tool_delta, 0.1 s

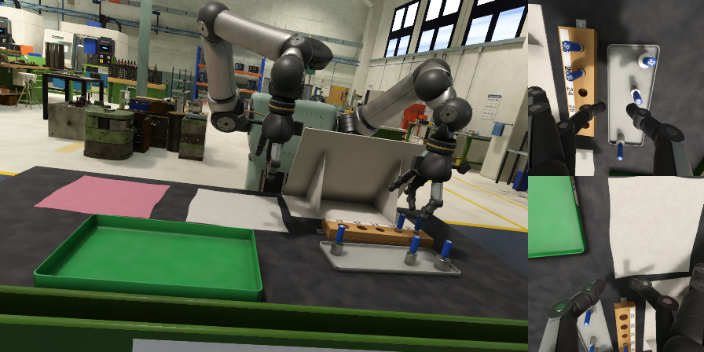R 45 198 782, -1 99 11, -11 -11 99, 30, tips 0 -25 145, 23 103 129, 0 23 147, -23 103 129. L 418 229 754, -2 100 7, 11 7 -99, 29, tips 0 24 145, 23 -99 132, 0 -23 146, -23 -102 130. Base. Camera 1231, 4 26 96, 99 -15 0

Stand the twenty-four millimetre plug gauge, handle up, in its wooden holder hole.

R500501499500500500500t500500500i500500500m500500500r500500500 L487539507499500500501t500500500i500498498m500500500r500499499 B500500500
